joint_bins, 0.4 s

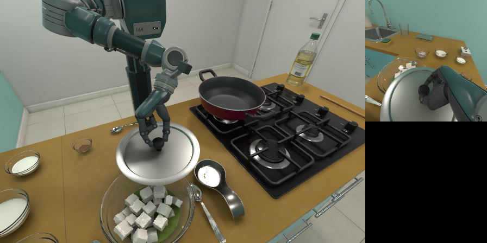R joints 97 26 -113 83 -124 91 -17, 680 -173 148, 51 0 -86, -2 -100 -1, 15, tips 15 27 124, 15 68 125, 7 45 62, -10 42 56, -22 42 51. Torso joints 787. Camera 1027 -290 515, -67 37 -64, 47 88 2

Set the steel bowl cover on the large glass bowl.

115 116 135 52 126 93 79 0 128 128 128 128 128 128 128 128 128 128 128 128 128 128 128 129
